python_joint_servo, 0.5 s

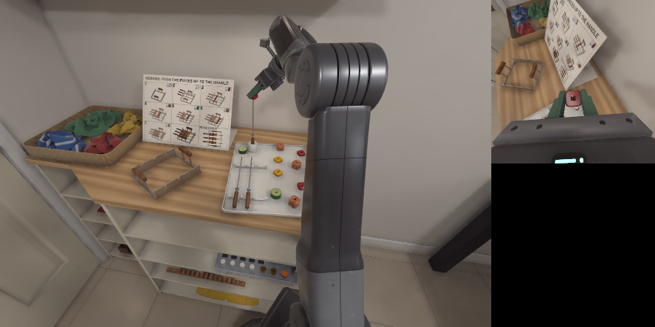R joints -44 38 42 35 76 123, 502 521 385, -11 66 -74, 99 16 0, 29. Torso joints 380. Base. Head 40 39. Camera -103 57 673, 60 49 -63, 64 -77 0
arm.servo_j([-0.762, 0.659, 0.727, 0.608, 1.335, 2.153])
arm.gripper.move(0.029)
torso.move(0.380)
base.move(0.000, 0.000, 0.000)
head.move(0.691, 0.681)

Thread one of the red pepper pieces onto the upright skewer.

arm.servo_j([-0.760, 0.703, 0.929, 0.658, 1.137, 1.998])
arm.gripper.move(0.019)
head.move(0.689, 0.681)
